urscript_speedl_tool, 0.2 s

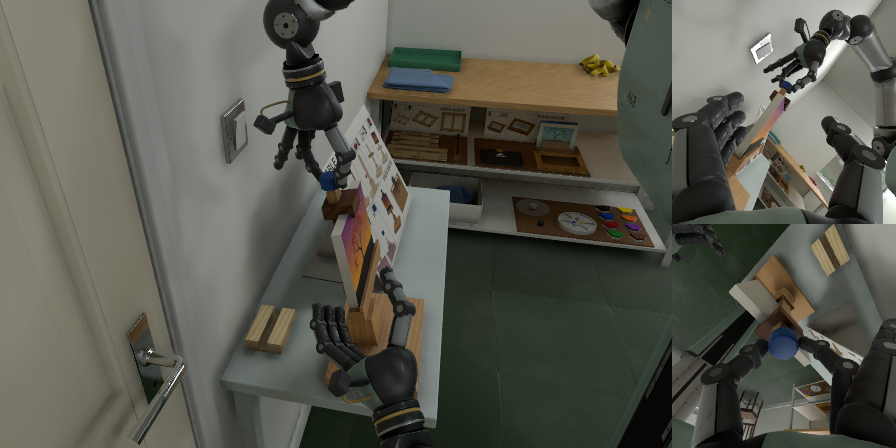R -10 369 715, 21 98 -5, -66 18 73, 33, tips 0 -27 145, 23 102 130, 0 24 146, -23 100 131. L 32 460 526, -28 -41 87, 71 -70 -10, 90, tips 0 55 145, 23 -53 147, 0 -53 147, -23 -52 147. Base. Camera 727, 0 54 84, 100 0 0

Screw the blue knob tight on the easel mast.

speedl(in_tool([0.000, -0.001, -0.002, 0.00, 0.00, 0.00]), a=5) # right
rq_move(223) # right
set_thumb([0.000, 0.037, -0.014]) # right
set_index([0.000, -0.015, 0.014]) # right
set_middle([0.000, -0.049, -0.020]) # right
set_ring([0.000, -0.015, 0.015]) # right
speedl(in_tool([0.000, 0.000, 0.000, 0.00, 0.00, 0.00]), a=5) # left
rq_move(72) # left
set_thumb([0.000, 0.000, 0.000]) # left
set_index([0.000, 0.000, 0.000]) # left
set_middle([0.000, 0.000, 0.000]) # left
set_ring([0.000, 0.000, 0.000]) # left
set_base([0.000, 0.000, 0.00])
